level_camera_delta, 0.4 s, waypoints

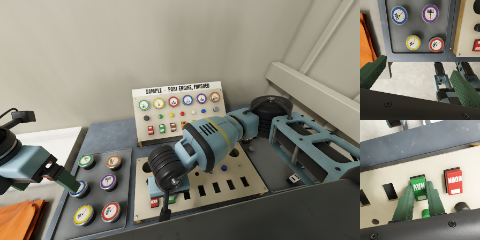R -32 498 154, 0 100 1, -98 0 -19, 22. L -295 313 117, 0 100 -1, 100 0 -4, 110. Base. Head -11 44. Camera 1433, 0 69 72, 100 0 0

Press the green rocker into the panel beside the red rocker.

R500505500500500500487 L499500501 B500500500 E500500
